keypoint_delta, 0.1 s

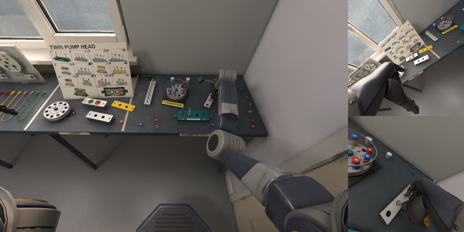R 219 587 611, 0 100 0, 13 0 99, 8, tips 18 31 107, 18 64 108, 6 44 74, -10 40 66, -21 39 60. L -468 325 209, 0 100 0, 0 0 -100, 72, tips 15 12 123, 15 -106 124, 6 -44 75, -10 -40 66, -21 -39 60. Base. Head 0 52. Camera 635, 0 79 61, 100 0 0

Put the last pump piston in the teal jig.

R500503500500500505499500496t500500500i500500500m500500499l500500500 L500500500500500504500500495t500500500i500500500m500501500r500500500l500500500 B500500500
